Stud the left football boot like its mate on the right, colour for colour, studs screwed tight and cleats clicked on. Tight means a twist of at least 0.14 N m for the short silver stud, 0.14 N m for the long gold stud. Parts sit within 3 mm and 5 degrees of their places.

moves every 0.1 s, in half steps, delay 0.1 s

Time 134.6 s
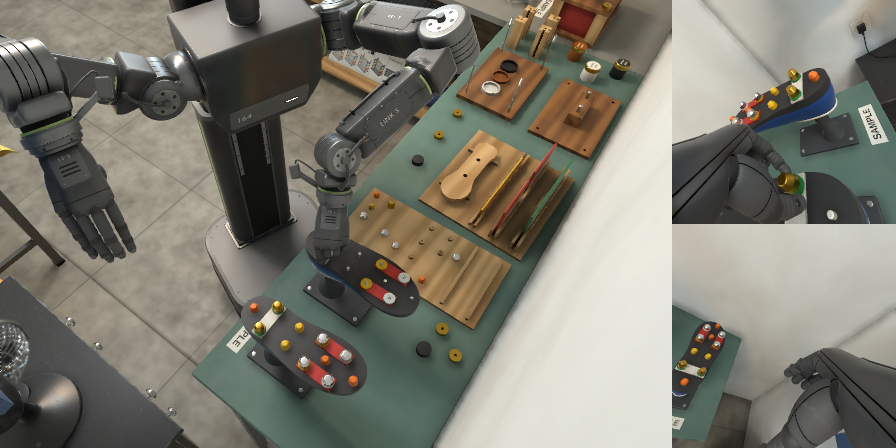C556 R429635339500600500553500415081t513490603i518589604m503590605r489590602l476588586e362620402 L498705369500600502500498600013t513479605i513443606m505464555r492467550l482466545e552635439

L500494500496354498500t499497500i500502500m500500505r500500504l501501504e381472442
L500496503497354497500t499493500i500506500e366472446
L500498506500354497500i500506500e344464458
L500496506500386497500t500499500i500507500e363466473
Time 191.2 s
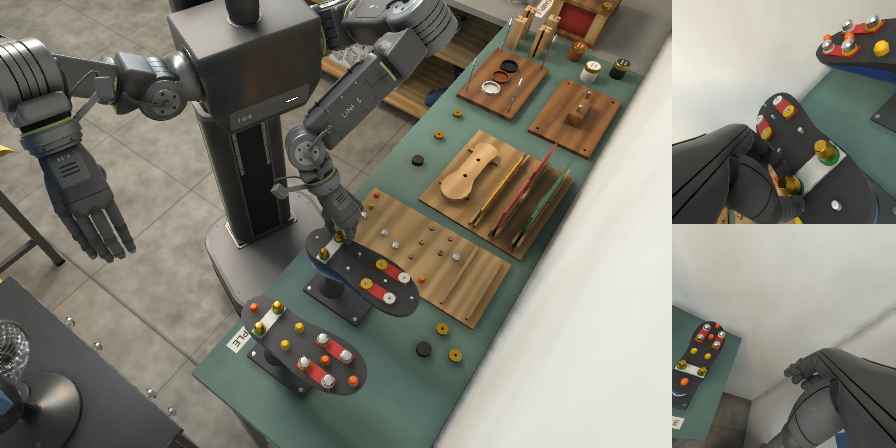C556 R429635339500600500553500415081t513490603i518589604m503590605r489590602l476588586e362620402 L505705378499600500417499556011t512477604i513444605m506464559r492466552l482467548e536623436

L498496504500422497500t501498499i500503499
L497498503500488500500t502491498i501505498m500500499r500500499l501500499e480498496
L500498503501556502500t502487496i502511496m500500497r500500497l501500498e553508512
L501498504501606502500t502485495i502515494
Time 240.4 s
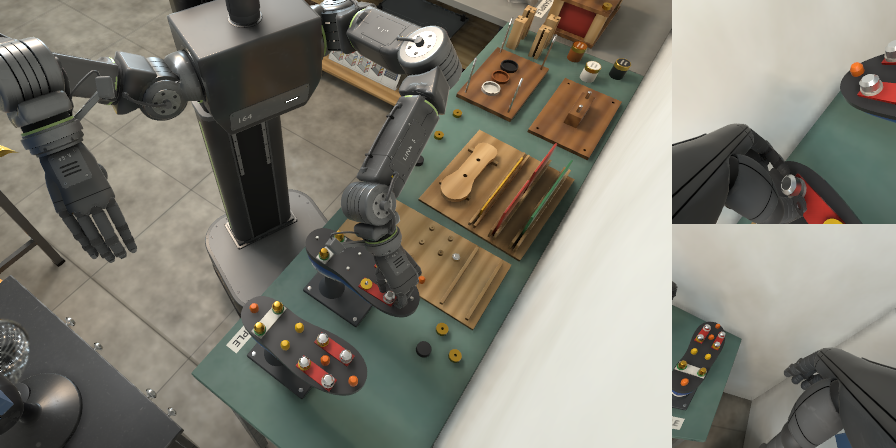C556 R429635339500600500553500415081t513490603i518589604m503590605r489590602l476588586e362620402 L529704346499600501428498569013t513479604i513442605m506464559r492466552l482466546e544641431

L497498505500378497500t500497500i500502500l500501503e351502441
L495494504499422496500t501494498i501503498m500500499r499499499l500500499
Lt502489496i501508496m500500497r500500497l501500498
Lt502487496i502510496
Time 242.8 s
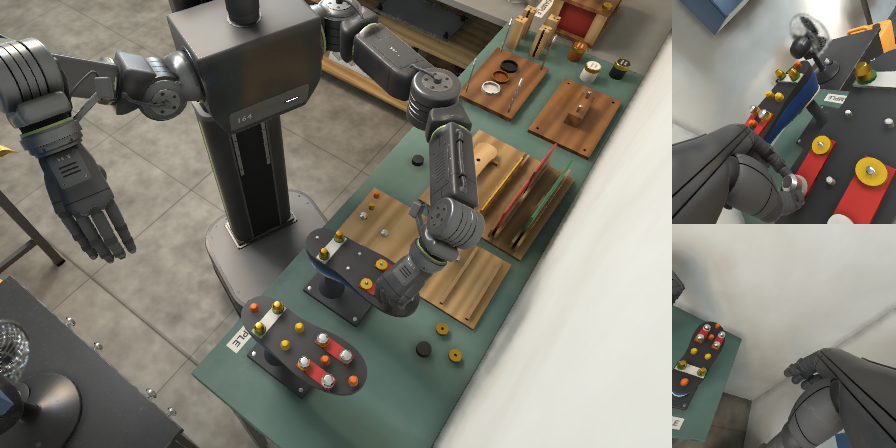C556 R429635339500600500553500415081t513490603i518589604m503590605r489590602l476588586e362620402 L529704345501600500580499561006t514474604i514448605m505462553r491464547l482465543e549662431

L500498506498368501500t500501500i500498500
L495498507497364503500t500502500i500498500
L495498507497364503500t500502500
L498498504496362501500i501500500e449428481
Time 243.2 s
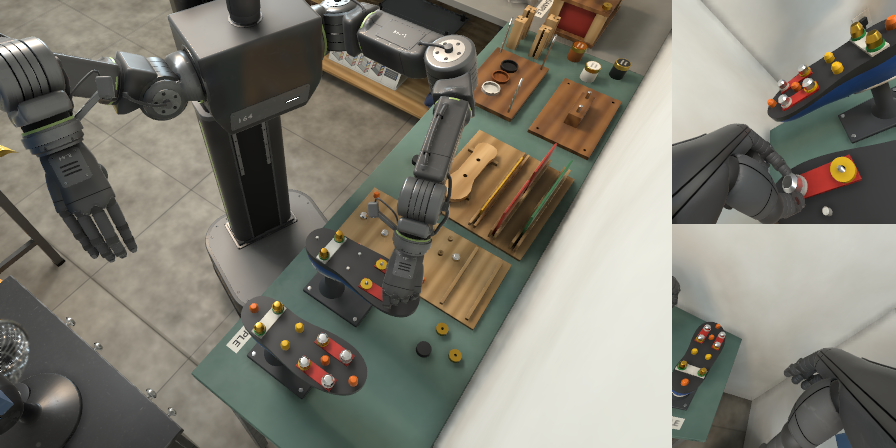C556 R429635339500600500553500415081t513490603i518589604m503590605r489590602l476588586e362620402 L529704346501600502518498598010t513476605i514445605m505462553r492465547l482465543e556650438

L501498502496358501500t500502500i500499500m500501504r500500503l500500502e440468462
L503496500496356498500t500502500i499499500m500500505r500501503l500501503
L504496502497354497500t499500500m500501508r500501506l500502506e404498438
L503496503497354497500t499495500i499504500m500500507r500501506l501502505
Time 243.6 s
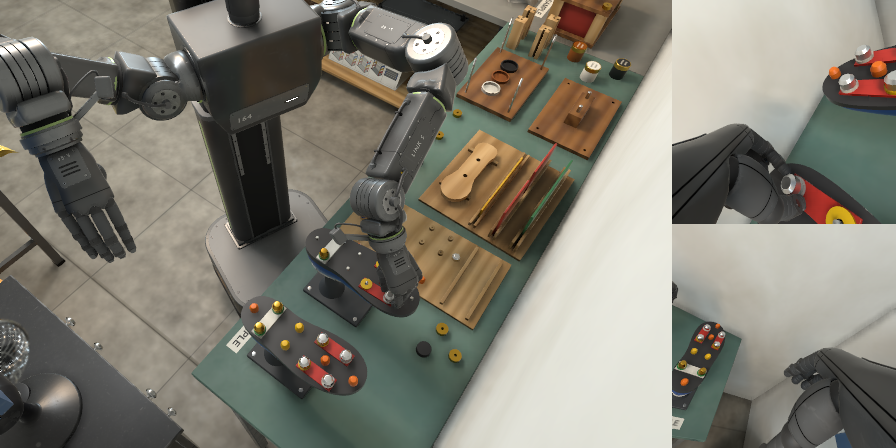C556 R429635339500600500553500415081t513490603i518589604m503590605r489590602l476588586e362620402 L529704346499600501442499581012t513478605i513444605m505463557r492466550l482466545e548641434

L500502506502354496500i500504500e351508428
L497498505500382497500t500499500i500504500e355504443
L494492502499428498500i500504500l500500501
L496494501499494498500i500504500e479492497
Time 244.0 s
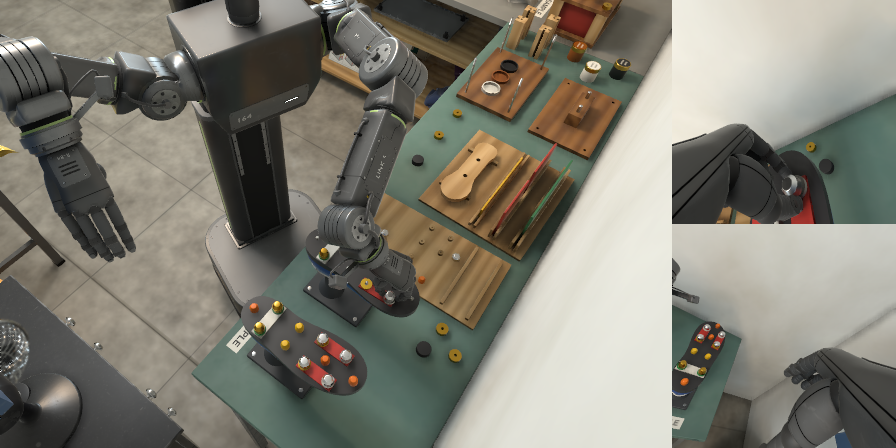C556 R429635339500600500553500415081t513490603i518589604m503590605r489590602l476588586e362620402 L529705346500600501402500520010t510477605i513447605m505463563r492467555l482468550e527641423

L498498504500562500500t502495499i500502499e565488526
L500498506500610500500t501490497i501507497m500500498r500499499l500499499
L498496504498634501500t501484495i502512495m500500497r500500497l501500498e633502562
L498496504498642501500t500483495i502512496l501500498
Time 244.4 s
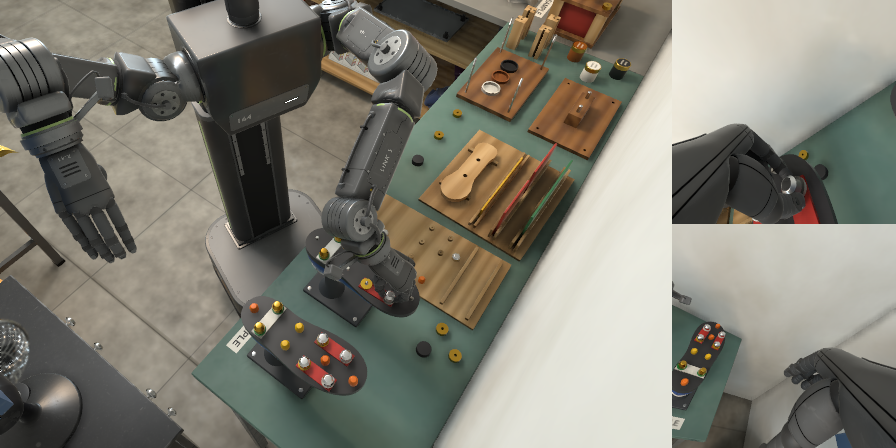C556 R429635339500600500553500415081t513490603i518589604m503590605r489590602l476588586e362620402 L529705346500600501414500550007t513476604i513449605m505463562r492466555l482467550e531639425

L498496504498644501500m500500497r500500498l501500498
L498496504498644501500t500486495i502513495r500500498l501500498
L500496503498642501500t500487496m500500497r500500498l500500498
L500496503497640503500r500500498l500500498
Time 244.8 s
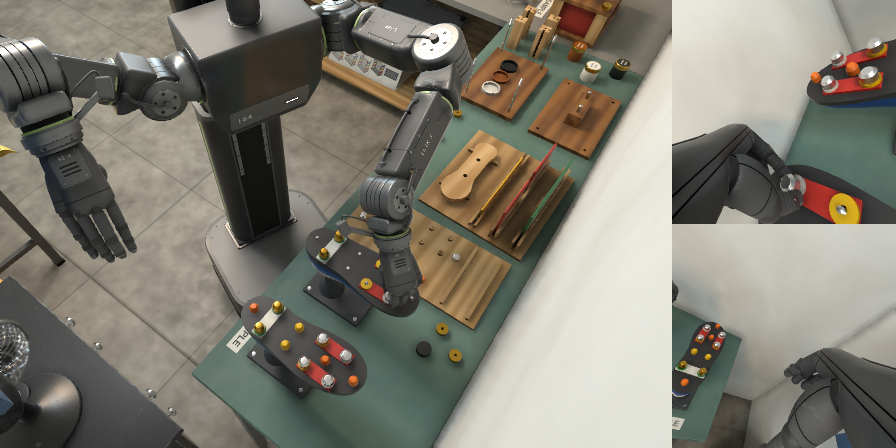C556 R429635339500600500553500415081t513490603i518589604m503590605r489590602l476588586e362620402 L528705346500600502478498597005t513473604i513448605m505463558r492467552l483467547e551642435

L501496502497640503500
L501496502497640503500m500500498r500500498l500500498
L504496502498642504500e450574448
L500496503497624505500
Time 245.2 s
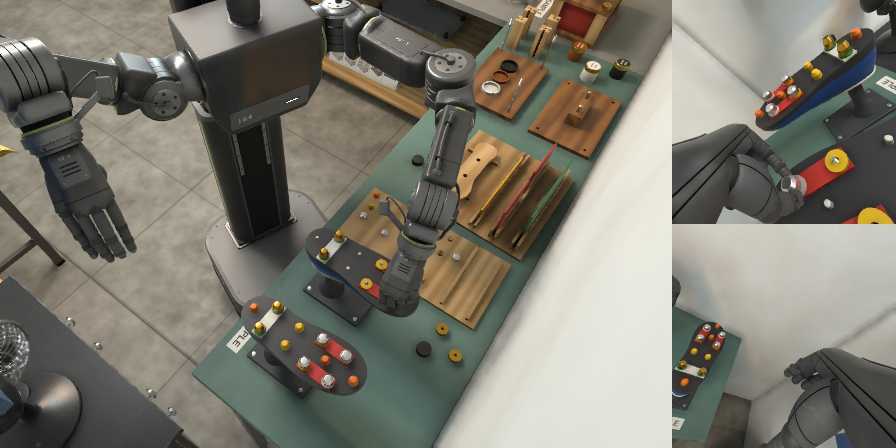C556 R429635339500600500553500415081t513490603i518589604m503590605r489590602l476588586e362620402 L528704346502600502554497584006t513474604i513448605m505463556r492467550l482467545e557656437

L498496504497582505500t499487496i503515495m500500498r500499499l500499499
L498496504497520503500t498493498i501508498m500500499
L501496504498450501500t500499500i500501500m500500501r500500501l500500501e539480533
L501496504499400498500t500501500i499499500r500501501l500501501
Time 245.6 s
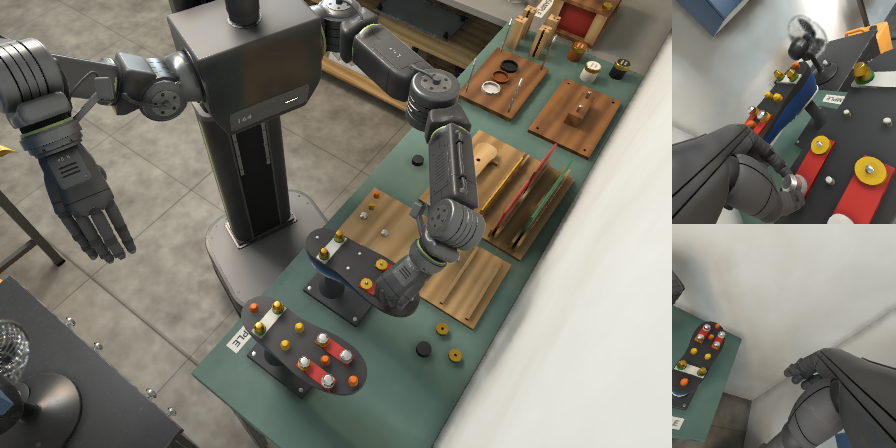C556 R429635339500600500553500415081t513490603i518589604m503590605r489590602l476588586e362620402 L528704345500600500582499557006t514475605i513448605m506463554r492466548l482466544e549662430

L501498507498374501500i500498500m500500501
L498498507497364503500t501502500i500498500e515400532
L497500505497364503500t501502500i500498500
L498498504497362503500t501502500i500498500e454414487
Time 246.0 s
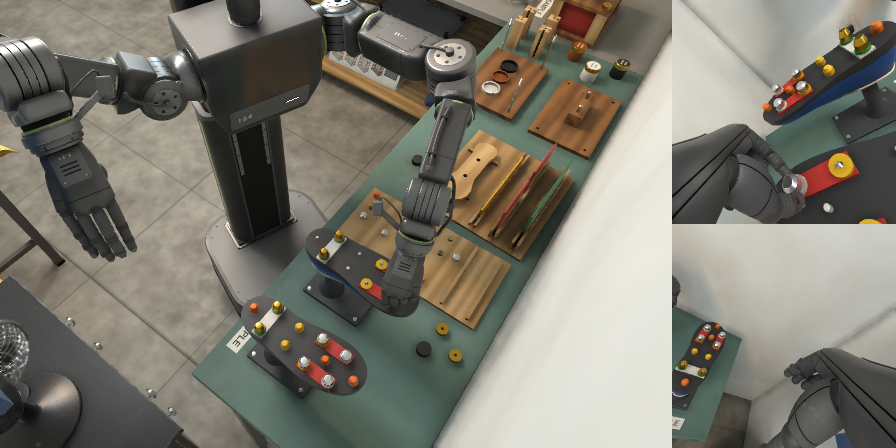C556 R429635339500600500553500415081t513490603i518589604m503590605r489590602l476588586e362620402 L529704346501600501525498597010t514476605i513445605m506463555r492467549l482467545e557652438

L500498503497360500500t500502500m500500502r500500501l501500501e444456469
L504496502496356498500t499502500i500498500m500501504r500500502l500500503
L504496502496354498500m500501504r500499504l500500503
L501496502497354497500t499495500i500504500m500500505r500499505l500500504
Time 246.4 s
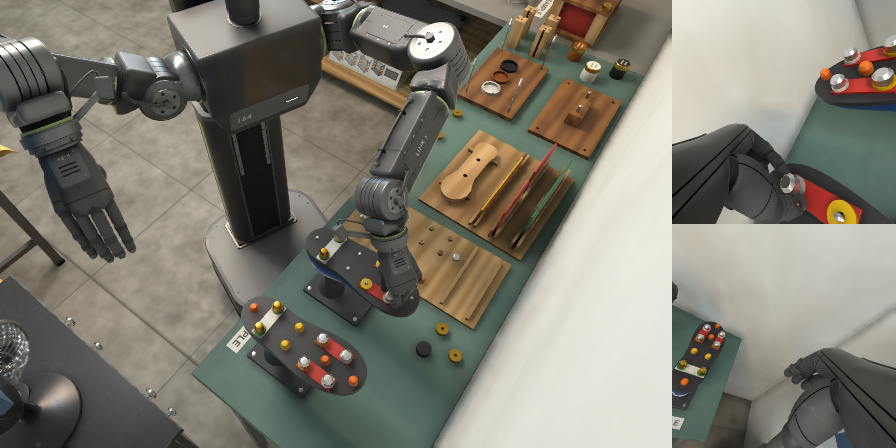C556 R429635339500600500553500415081t513490603i518589604m503590605r489590602l476588586e362620402 L528704346499600501449498586013t514479605i513443605m506464558r492467551l482467547e549641434

L501500504500354497500t499494500i500505500e368512427
L498500507502366496500i500505500e343502435
L495494504500408497500t500500499i500506500e373496457
L496492501497452497500t501494499i500503499
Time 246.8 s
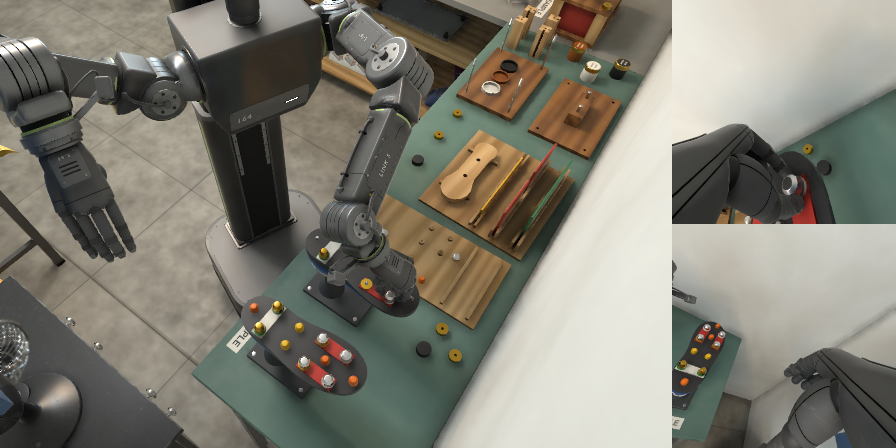C556 R429635339500600500553500415081t513490603i518589604m503590605r489590602l476588586e362620402 L529705346499600501403499524009t511477605i513448606m506463562r492466555l482467550e530641424

Lt502489497i501508497m500500498r500500499l500500499
Lt502486496i502511495m500500497r500500497l501500498
Lt501490497i501507497
Lt501489497i501508497m500500497r500500498l501500498
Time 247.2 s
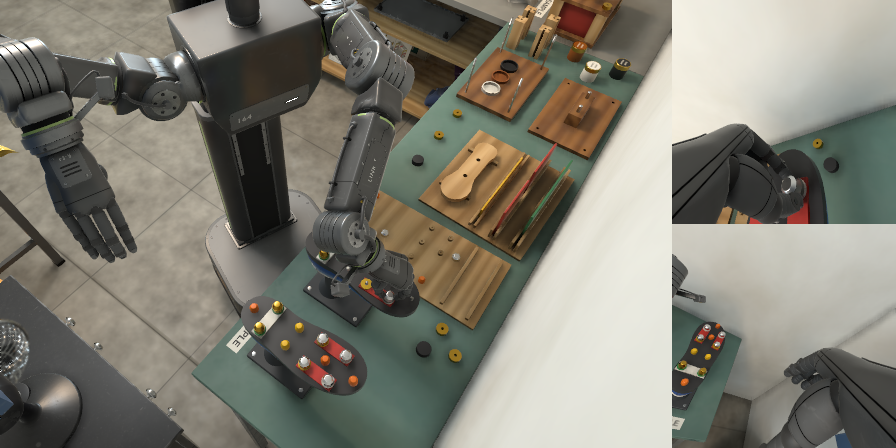C556 R429635339500600500553500415081t513490603i518589604m503590605r489590602l476588586e362620402 L529704346500600500401500511006t512475604i513449605m506463560r492466553l482467548e521641421

L501498504501532502500t501487496i502510496r499500498l501500498e535490512
L501500504501578502500t501486496i502512496m500500497r499500498l500500498e590488533
L501498504501616502500t502485495i502513495r500500498l500500498
L500496503498636501500i502513496m500500497r500500498l500500498e639508562
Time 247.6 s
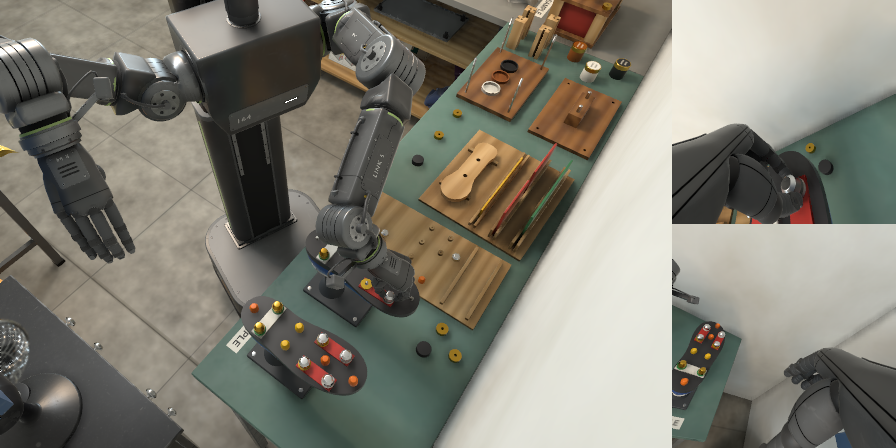C556 R429635339500600500553500415081t513490603i518589604m503590605r489590602l476588586e362620402 L529705346500600501406500534006t512474604i513449605m506463557r492466551l483467546e526639423

L500496503497644503500r500500498
L500496503497646503500t500485496m500500498r500499498l500499498
L500496503497646503500
L500496503497644500500t500486496m500499498r500499499e572560541
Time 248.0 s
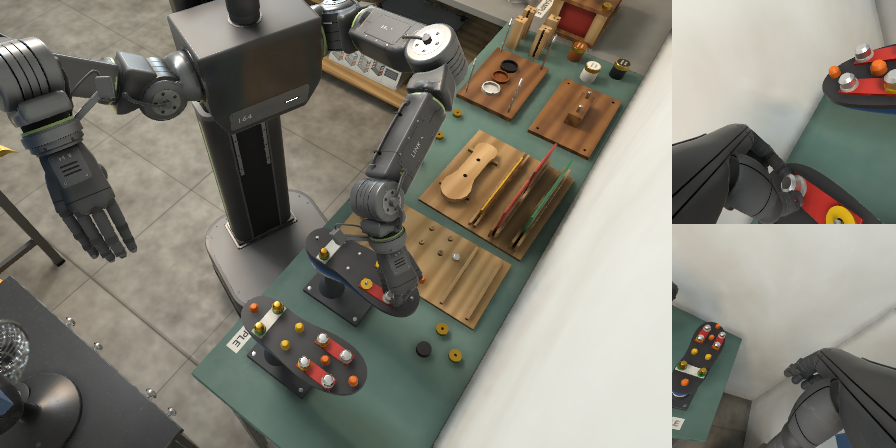C556 R429635339500600500553500415081t513490603i518589604m503590605r489590602l476588586e362620402 L528705346500600502460498592005t513474604i513448605m506463554r492466549l482467544e547641433

L500496503496640501500
L501496502496638501500
L501498502497640503500i503515494r500499499l500499500
L503498500498642504500e445578442
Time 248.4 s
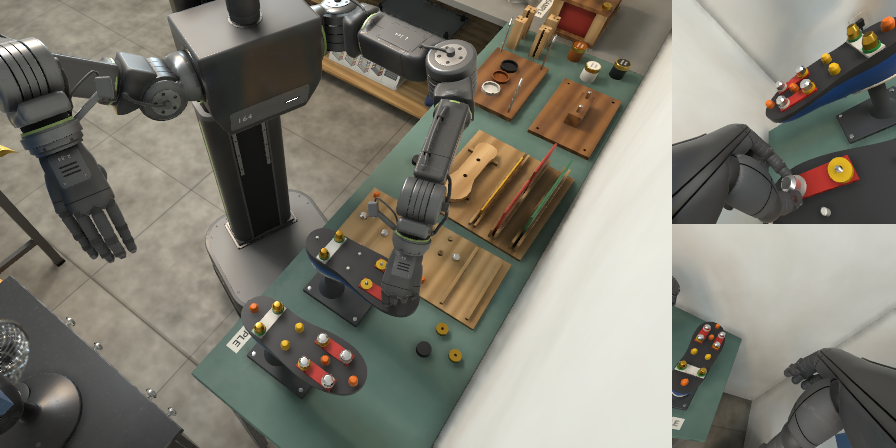C556 R429635339500600500553500415081t513490603i518589604m503590605r489590602l476588586e362620402 L528704346502600502538498593006t512473604i513448605m506462553r492465548l482466543e557652438

L500498503497620505500
L498498504497578505500
L500498506498514504500t499493498i500507498e489500494
L501498504500444500500t500499500i500499500
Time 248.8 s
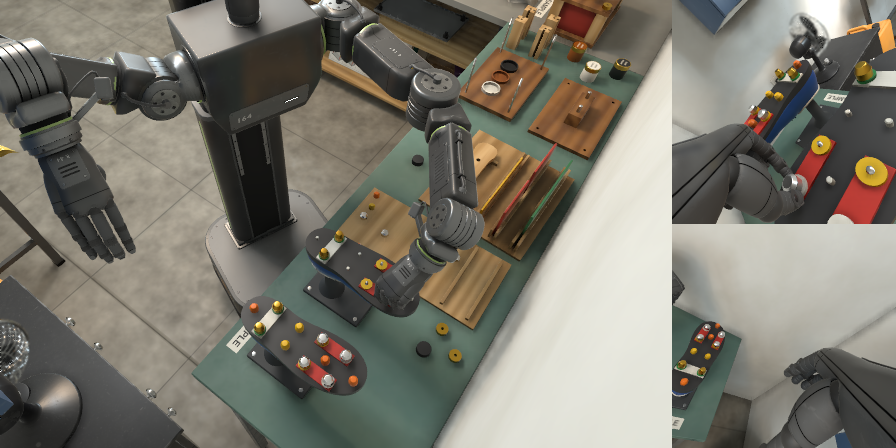C556 R429635339500600500553500415081t513490603i518589604m503590605r489590602l476588586e362620402 L528704345500600500584500555006t513474605i514449605m506462553r492464547l482465543e549662430

L501496504500396500500t500501500
L500498506498372501500t500501500i500498500
L498498507497364503500t500502500i500499500e512398532
L495498507496364501500t500503500i500498500
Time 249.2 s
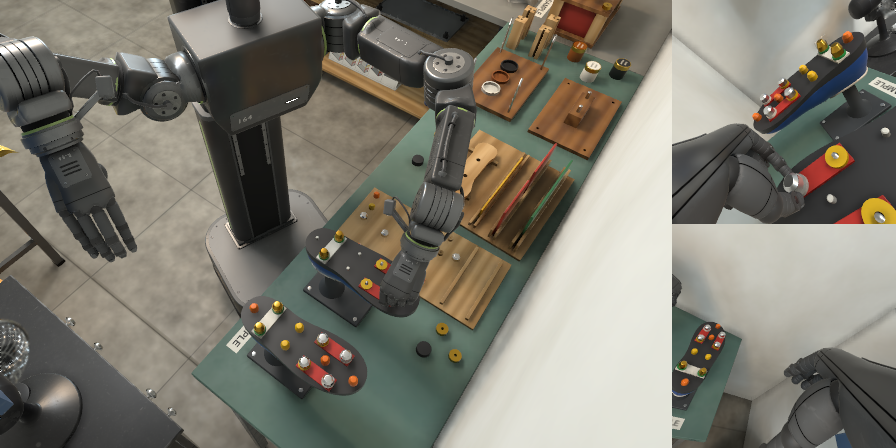C556 R429635339500600500553500415081t513490603i518589604m503590605r489590602l476588586e362620402 L529704345501600502542498591009t513475605i514446605m506462553r492464547l482465543e556656437

L497498505496362501500t501504500i500497500e453414485
L500498503496360501500m500501503r500501502l500501502e446460468
L503496500496356498500t500502500i499498500m500500505r500501503l500501503
L503496500496354498500m500500505l500501502
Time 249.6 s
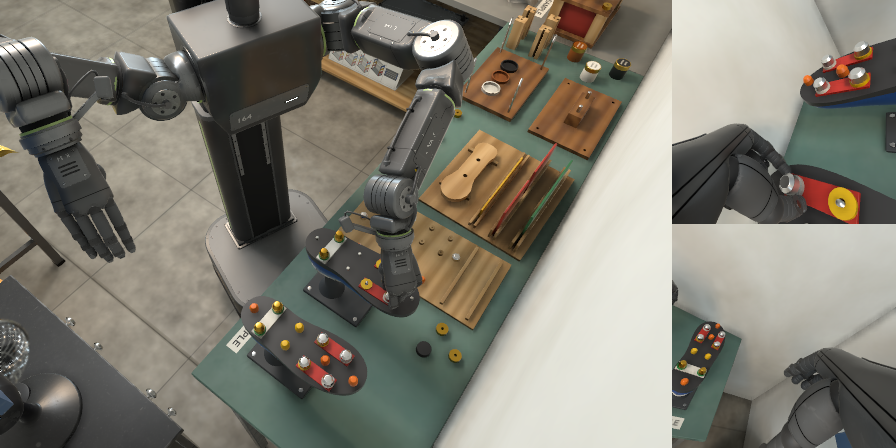C556 R429635339500600500553500415081t513490603i518589604m503590605r489590602l476588586e362620402 L528705346499600502466498594014t513479605i514443605m506463554r492465548l482466544e551641436

L501496502497352497500t499494500i499504500m499501507r500501506l501501505
L500500506500352497500e365510429
L498500507500370497500t500494500i500505500e346498438
L495494504500414497500t501500499i501505500l500500501
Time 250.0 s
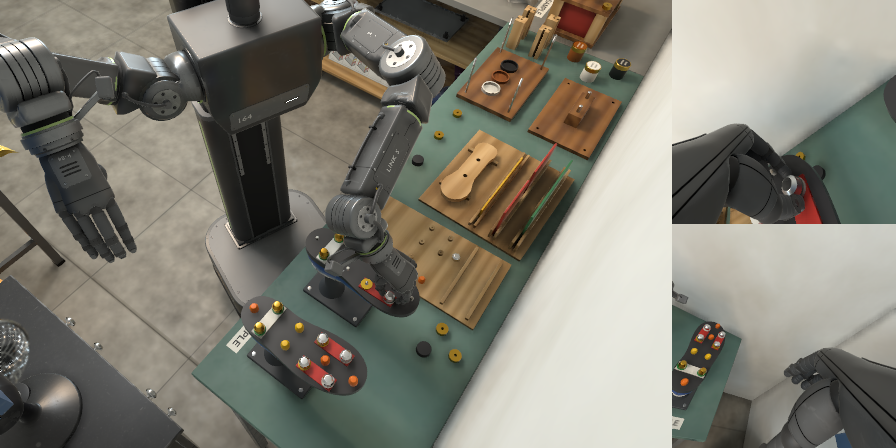C556 R429635339500600500553500415081t513490603i518589604m503590605r489590602l476588586e362620402 L529705346499600501407499538010t511477605i513446605m505464562r492466555l482467549e536642426

L497494503499474498500i501505500
L501498502500544500500t502492498i501504498e540486518
L501498504500598500500t501487497i501509496m500500498r500500498l500500498e600484543
L498496504500628500500i501507497m500500497e629500557
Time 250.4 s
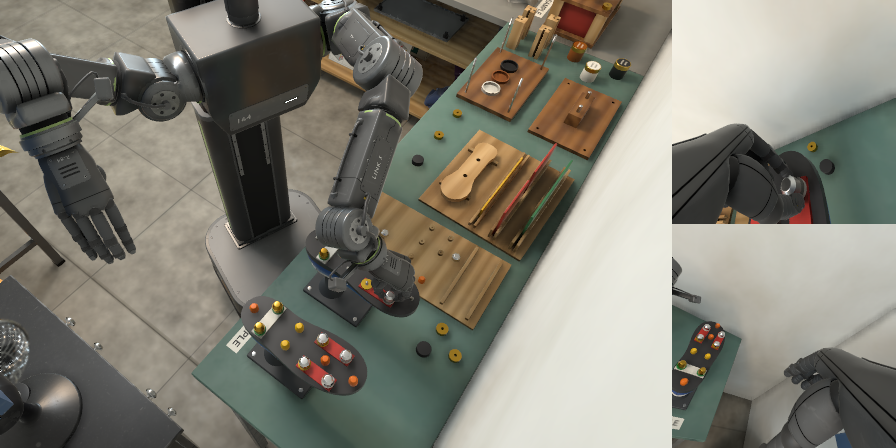C556 R429635339500600500553500415081t513490603i518589604m503590605r489590602l476588586e362620402 L529705346500600501404500529007t513476604i514449605m505464562r492466555l482467550e525640423

L497494503498640501500t500487497i501508498r500500497l501500498
L497496503498644501500t499487496i501510497m500500497l501499498
L500496503498646501500t500486496i502513496r500500498
L500496503498644501500t500485495i502515494m500500497r500500498l500500498
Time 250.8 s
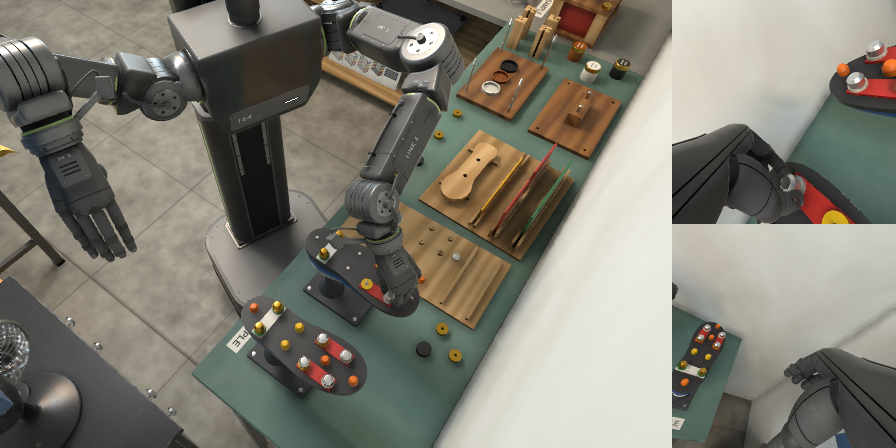C556 R429635339500600500553500415081t513490603i518589604m503590605r489590602l476588586e362620402 L528705346500600502453499588005t513474604i513448605m505463559r492466552l483467547e545640432

L500496503497642503500r500500498l500500498
L501496502497640503500t500487496i502514495m500500497r500500498
L504496502495640504500r499500498l500500498
L504496502497640503500i503515495m500500498l500499498
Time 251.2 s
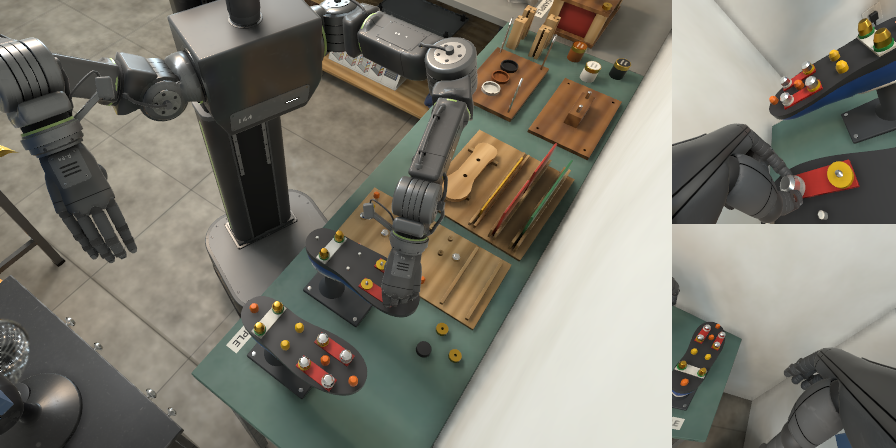C556 R429635339500600500553500415081t513490603i518589604m503590605r489590602l476588586e362620402 L528705346501600502531497595005t512473604i513448605m505463555r492466549l482467545e557651438

L501498502497634505500e427554437
L498498504497596505500t499486495m500499498r500499499
L498496504497542505500t499490497i501511496m500499499
L501496504498470501500t500497499i500503499m500500501r500500501
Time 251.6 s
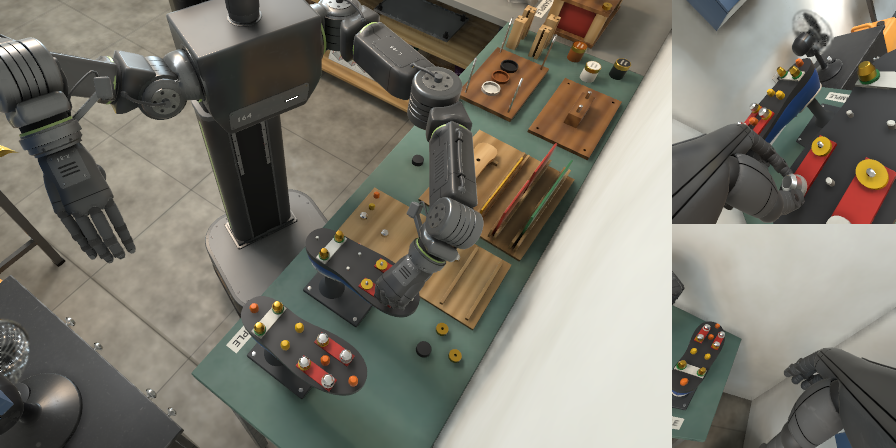C556 R429635339500600500553500415081t513490603i518589604m503590605r489590602l476588586e362620402 L528705345500600501583499556005t514474604i514449605m505463553r492466548l482466543e550662431

L501496504499412498500t501500500i499499500r500501501e558464548
L501496504499378498500t501501500i500498500
L498498507498366501500t500502500i500498500
L498498507497364503500t500502500i500498500e488390516
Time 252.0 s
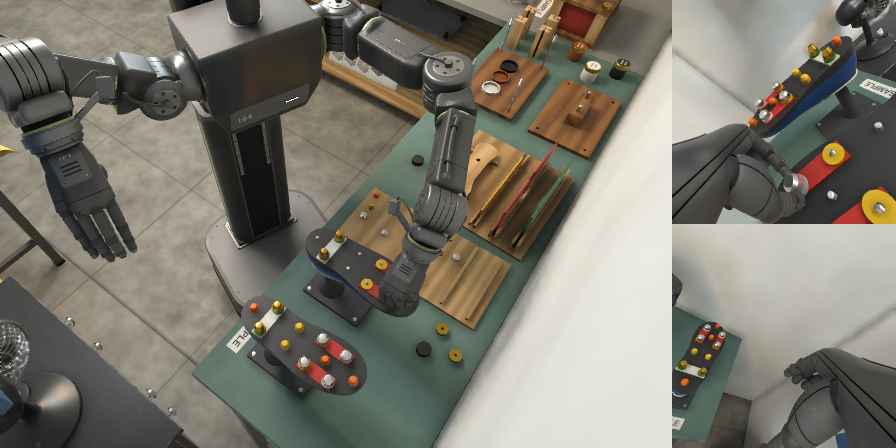C556 R429635339500600500553500415081t513490603i518589604m503590605r489590602l476588586e362620402 L529704345502600501549498587008t514475605i514446605m505463554r492467549l482466543e556657436

L497500505497362503500t500503500i500497500e459404493
L500498503496360501500t500503500m500501502r500500501l500501502e448444474
L501498502496356501500i499498500m500500505r500500502l500501503
L503496500496354498500t499501500m500500505r500499504
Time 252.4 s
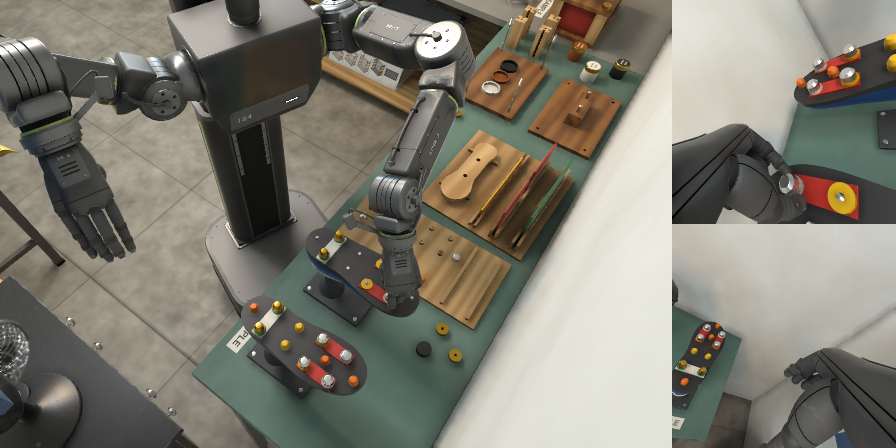C556 R429635339500600500553500415081t513490603i518589604m503590605r489590602l476588586e362620402 L528705346500600502473498596013t514479605i514443605m505464556r492467549l482466544e552642437

L504496502497354497500t499497500i499502500m500500506r500500506l500501505
L501498504499354496500t499494500i500505500e380514429
L498500507502358496500i500506500e345506431
L497496505500394497500t501500500i500506500e363500449
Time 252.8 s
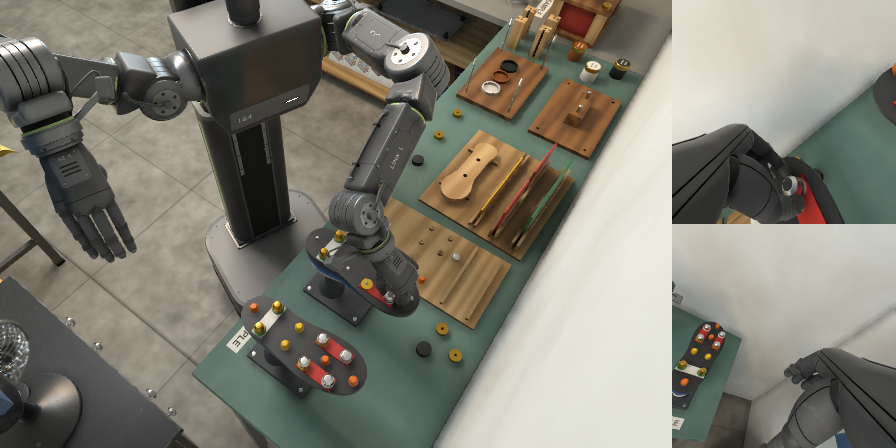C556 R429635339500600500553500415081t513490603i518589604m503590605r489590602l476588586e362620402 L529705346499600500411499546010t512477605i513445606m505464562r492467555l482468549e538642427

Lt502497499i500503499
L497494500t502492498i501505498m500500499r500499499
Lt502487496i502510496m500500497r500500498l501499498
Lt501491498i501507498r500500497
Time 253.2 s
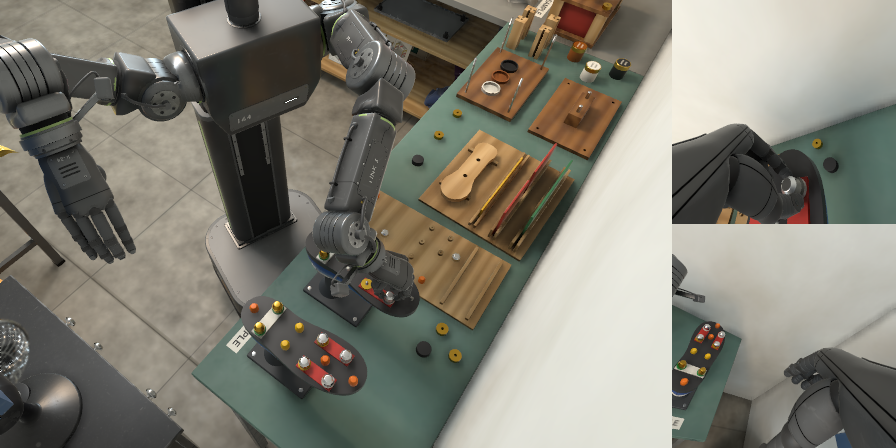C556 R429635339500600500553500415081t513490603i518589604m503590605r489590602l476588586e362620402 L529705346500600500401500512007t512476604i513449605m505464562r492466555l482468550e522641421

Lt501493499i500505499m500500497
L500498503500520500500m500500497r500500498l500500498
L501500504500564500500t501493498i501505498r500500498e572484528
L501498504498604501500i501506498m500500497r500500498l500500498e616484548
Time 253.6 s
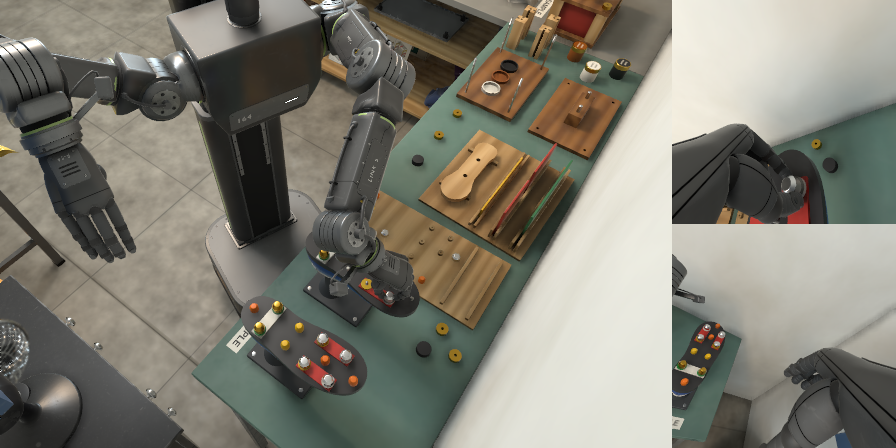C556 R429635339500600500553500415081t513490603i518589604m503590605r489590602l476588586e362620402 L528705346500600500401500517006t512475605i513449605m505464558r492466552l482467547e522641421

L500498503500630503500r500500498e637502561
L500496503500642503500t499491498i501507498m500500498r500499498l500499498
L498496501498646501500t499489497i501509497m500500498
L498496504498646501500t499488497i502511497r500499498l500499498
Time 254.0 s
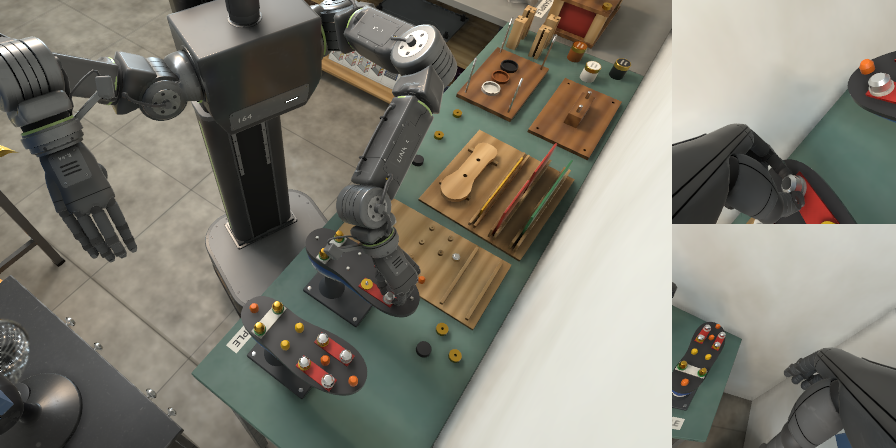C556 R429635339500600500553500415081t513490603i518589604m503590605r489590602l476588586e362620402 L529705346500600502437499578006t514475604i513449605m505463555r492466550l482466545e541639430

L498496504497642503500t500487496i502512496m500499498
L500496503497640503500t501487496i503515495l500499499
L503498503497638503500t501488496i503516494r499499499
L501498502497640503500
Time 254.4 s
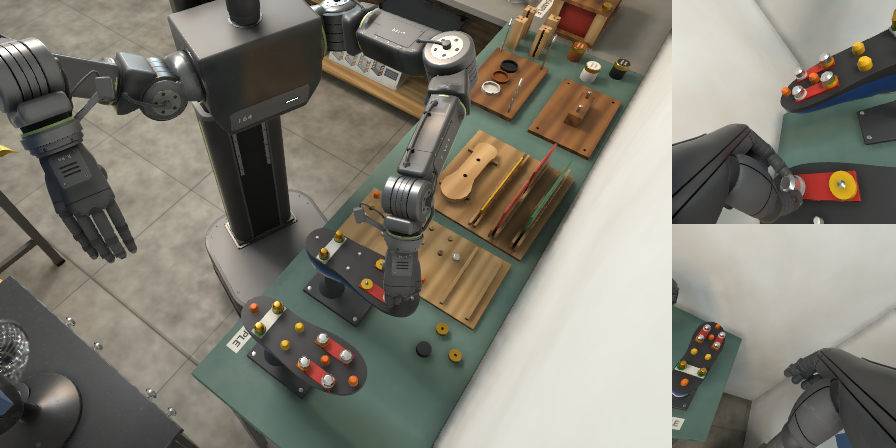C556 R429635339500600500553500415081t513490603i518589604m503590605r489590602l476588586e362620402 L528705346501600502514497599005t512473604i514448605m505462553r492465548l482465543e556648438

L501498502497642503500e459578453
L500498503495632504500
L498498504495592504500
L500498506495534504500t500491497i501509497
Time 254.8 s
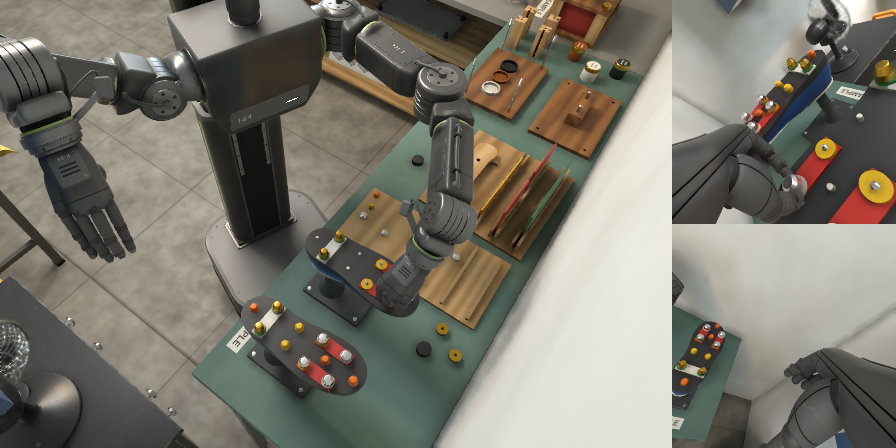C556 R429635339500600500553500415081t513490603i518589604m503590605r489590602l476588586e362620402 L528705345501600501578498562006t514474604i514449605m505462553r491465547l482465543e552661433

L501496504498462501500t500497499i500502499e531486526
L502498506500408500500t499500500i500499500
L502496506500376500500t500501500i500498500e551426553
L500498506498366501500t500502500i500498500
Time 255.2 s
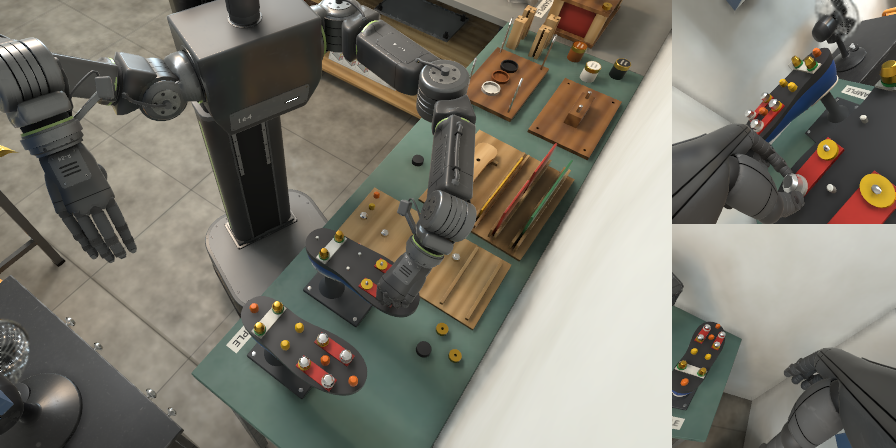C556 R429635339500600500553500415081t513490603i518589604m503590605r489590602l476588586e362620402 L529704345501600501563499577008t513475604i514447605m505462553r491465547l482465543e554660434

L497500505496364501500t501503500i500498500
L497500505496364501500t500503500i500497500
L501498504496360501500m500501503r500500501l500501502e447446472
L504496502497356500500i499498500m500500505
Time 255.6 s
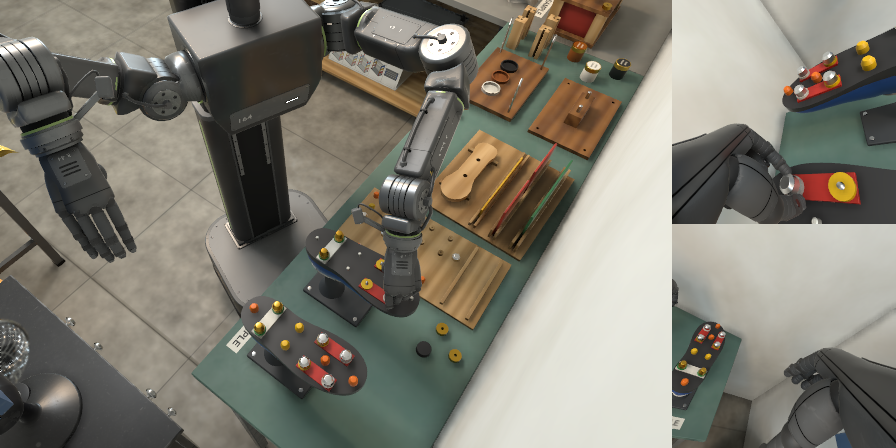C556 R429635339500600500553500415081t513490603i518589604m503590605r489590602l476588586e362620402 L528705346500600502491498600012t513478604i514444605m505462553r491465548l482465543e554644438

L504496502497354497500m500500505r500501505l501502504
L501496502497354497500t500497500i499502500m500500506r500502507l501502506
L500498503499354496500t500495500i500505500e377516429
L498500507500362497500i500505500e348504431
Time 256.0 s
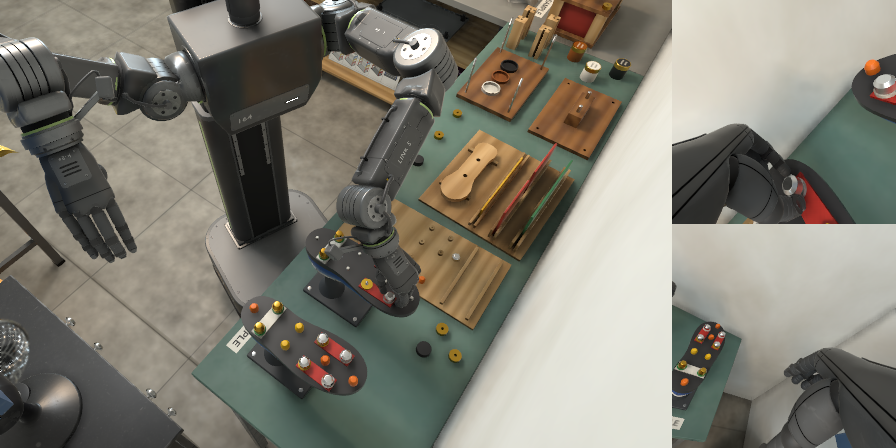C556 R429635339500600500553500415081t513490603i518589604m503590605r489590602l476588586e362620402 L529705346499600500421499561012t513478604i513443605m505463560r491466554l482467549e542641430

L497496505500400497500t501500500i500505500e367498451
L496494501499452498500t501500500i500505500m500500501
L498496501499524498500t501495499i500503499e515488508
L501498504500582500500t501489498i501508497m500500498r500499498l500499498e590488536
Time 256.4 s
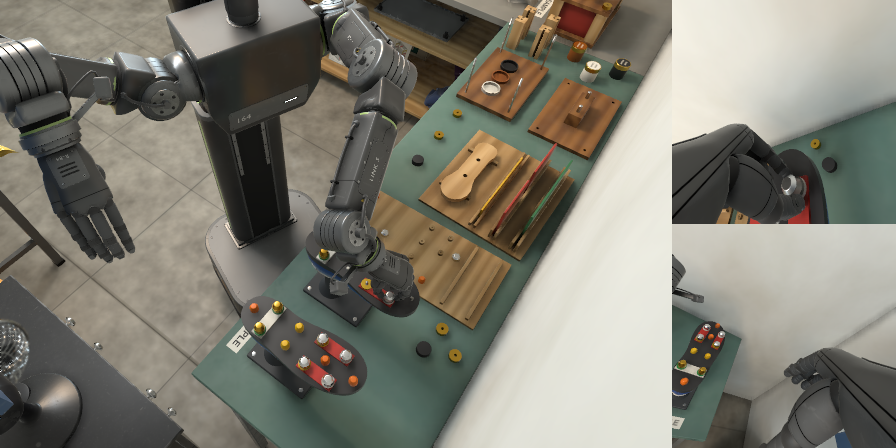C556 R429635339500600500553500415081t513490603i518589604m503590605r489590602l476588586e362620402 L529705346500600500401500515009t512477605i513448606m505463562r491467555l482468550e523641422

L500498506500622500500t501485496i502513495r500500497l501500498
L498496504498638501500t501484495m500500497l501500498e634512564
L497496503498644501500t500485495m500500497r500500498l501500498
L497496503498646501500i502513495r500500498l501500498
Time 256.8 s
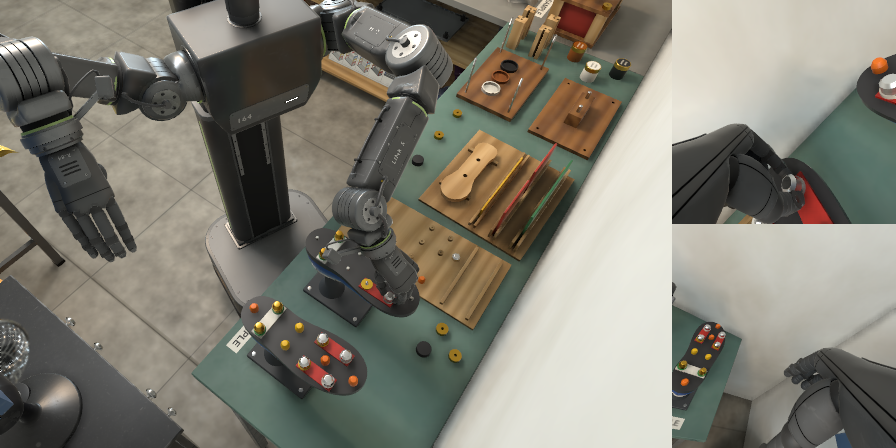C556 R429635339500600500553500415081t513490603i518589604m503590605r489590602l476588586e362620402 L529705346500600501431499572006t514474604i513449605m505463560r491467553l482467548e539639429

L500496503498644501500t499487496m500500497r500500498l500500498
L500496503497642503500r500500498l500500498
L500496503497640503500
L503496503497640503500t501488496m500500498r500499498l500499498
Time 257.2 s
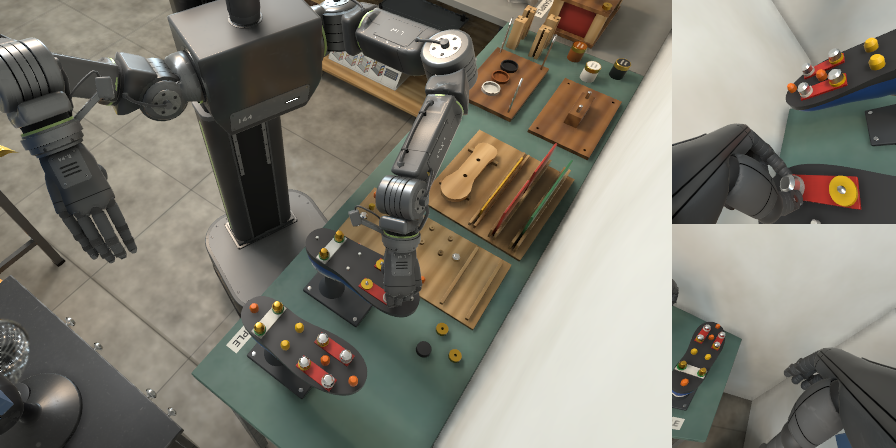C556 R429635339500600500553500415081t513490603i518589604m503590605r489590602l476588586e362620402 L528705346501600502505498600005t512473604i513448605m506463556r492467550l482467546e555647438

L503496503497642503500
L503496503498640504500e435566440
L500496503497608505500t500488496i503515495m500500498r500499499l500499499
L498496504t498490497i502513496
